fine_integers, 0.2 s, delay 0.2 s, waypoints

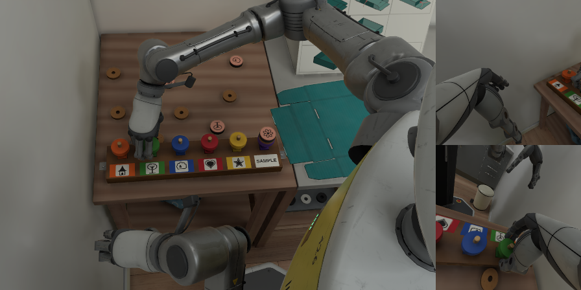R 542 -195 843, 1 -1 -100, -21 98 -1, 49, tips 13 19 134, 25 83 135, 7 84 135, -11 44 71. L 410 46 926, 19 -29 -94, -86 -51 -2, 104, tips 9 10 133, 25 -112 135, 6 -113 135, -11 -113 131. Base. Camera 202 209 1718, 19 -48 -86, -88 -47 7
54159,-19478,84338,-3352,31158,-98,4872,1336,1865,13374,2530,8349,13538,738,8366,13534,-1084,4380,7073,40984,4618,92601,25579,-14605,4722,10370,877,992,13309,2490,-11245,13485,647,-11257,13531,-1139,-11327,13128,0,0,0

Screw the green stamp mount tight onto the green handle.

54287,-19360,84525,-15578,27298,-30,4959,1291,1803,13383,2622,8409,13540,734,8400,13531,-1087,4411,7033,40961,4633,92620,25558,-14699,4679,10370,877,989,13310,2492,-11247,13484,647,-11253,13532,-1141,-11330,13127,-1,-3,0
